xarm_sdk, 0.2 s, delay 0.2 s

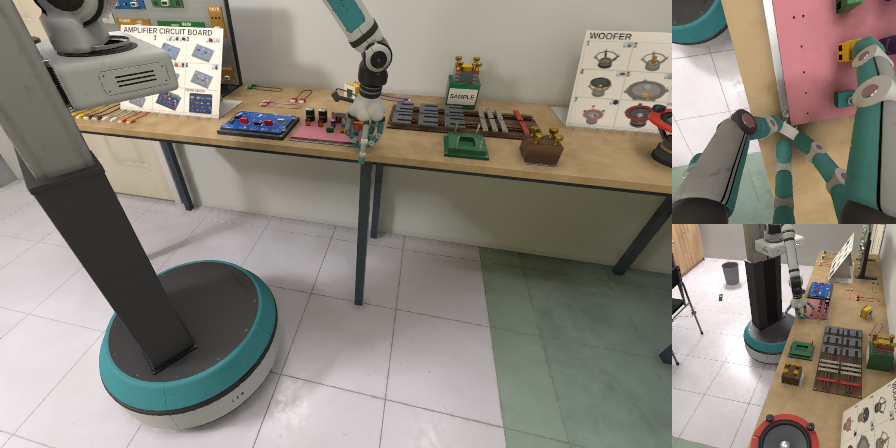R 598 -249 801, 2 15 -99, 88 -47 -6, 17, tips 0 -16 146, 98 -32 141, 10 16 147, -8 11 145, -97 -31 141. Base. Camera -81 -889 1239, 52 58 -63, 74 -67 -1
arm.set_servo_cartesian([598.5, -248.6, 801.5, -176.8, -8.4, 61.7])
arm.set_gripper_position(89)
arm.move_thumb(0.0, -16.3, 146.5)
arm.move_index(97.7, -31.7, 140.5)
arm.move_middle(10.0, 16.1, 147.5)
arm.move_ring(-8.1, 11.0, 144.8)
arm.move_little(-97.1, -31.3, 140.7)
base.move(0.0, 0.0, 0.0)

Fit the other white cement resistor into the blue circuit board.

arm.set_servo_cartesian([599.5, -246.1, 804.3, -176.8, -8.3, 61.7])
arm.set_gripper_position(10)
arm.move_thumb(0.0, -13.3, 145.5)
arm.move_index(97.3, -31.5, 140.8)
arm.move_middle(8.8, 8.1, 144.4)
arm.move_ring(-8.0, 10.7, 144.7)
arm.move_little(-97.2, -31.2, 140.6)
